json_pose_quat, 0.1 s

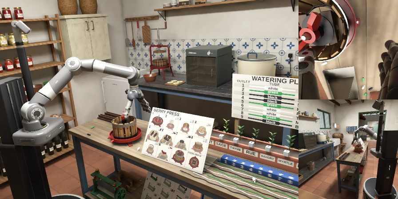R 635 320 183, 0 1 -100, 62 79 1, 152, tips 0 -90 177, 30 90 178, 0 90 178, -30 91 178. Base. Camera 1147 -1282 799, -24 92 -30, 97 23 -8
{"arm": {"position": [0.635, 0.320, 0.183], "rotation": [0.001, -0.326, -0.945, -0.004], "gripper": 0.152, "thumb": [0.000, -0.090, 0.177], "index": [0.030, 0.090, 0.178], "middle": [0.000, 0.090, 0.178], "ring": [-0.030, 0.091, 0.178]}, "base": [0.000, 0.000, 0.000]}

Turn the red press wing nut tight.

{"arm": {"position": [0.609, 0.310, 0.183], "rotation": [0.000, -0.325, -0.946, -0.001], "thumb": [0.000, -0.092, 0.176]}}
